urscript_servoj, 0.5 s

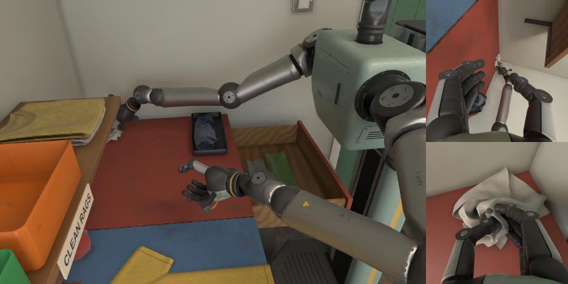R joints 56 4 23 37 12 -44 66, 881 -424 835, 71 -16 -69, -21 -98 0, 0, tips 0 -4 141, 23 4 143, 0 14 147, -23 5 143. L joints 53 72 -81 133 4 -25 -106, 549 123 963, 75 -58 -30, 30 -11 95, 44, tips 0 32 145, 23 -30 147, 0 -30 147, -23 -30 147. Torso joints 674. Base. Camera 523 793 1511, -6 -84 -54, -100 9 -3
servoj([0.9813, 0.0782, 0.4052, 0.6494, 0.2018, -0.7723, 1.1595]) # right
rq_move(255) # right
set_thumb([0.000, -0.004, 0.141]) # right
set_index([0.023, 0.004, 0.143]) # right
set_middle([0.000, 0.014, 0.147]) # right
set_ring([-0.023, 0.005, 0.143]) # right
servoj([0.9269, 1.2553, -1.4088, 2.3267, 0.0659, -0.4391, -1.8414]) # left
rq_move(166) # left
set_thumb([0.000, 0.032, 0.145]) # left
set_index([0.023, -0.030, 0.147]) # left
set_middle([0.000, -0.030, 0.147]) # left
set_ring([-0.023, -0.030, 0.147]) # left
set_torso([0.674])
set_base([0.000, 0.000, 0.0000])

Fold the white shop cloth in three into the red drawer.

servoj([0.9628, 0.0676, 0.4043, 0.7082, 0.2072, -0.8065, 1.1489]) # right
set_thumb([0.000, 0.008, 0.135]) # right
set_index([0.023, 0.002, 0.143]) # right
set_middle([0.000, 0.001, 0.143]) # right
set_ring([-0.023, 0.001, 0.142]) # right
rq_move(165) # left
set_base([0.000, 0.000, 0.0001])
